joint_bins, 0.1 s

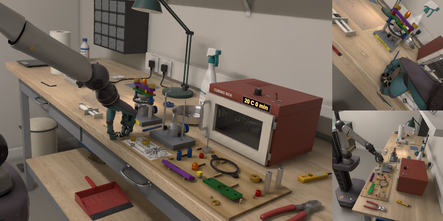R joints -40 1 -43 121 25 25 -36, 468 32 18, 0 0 -100, 97 25 0, 42, tips 15 17 125, 24 74 125, 6 75 125, -10 42 56, -22 42 51. Torso joints 521. Base. Camera -73 -907 456, 58 75 -31, 80 -59 7

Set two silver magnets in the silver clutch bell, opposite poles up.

127 127 131 130 106 124 159 73 128 128 128 128 128 128 128 128 128 128 128 128 128 128 128 128 128 128 128
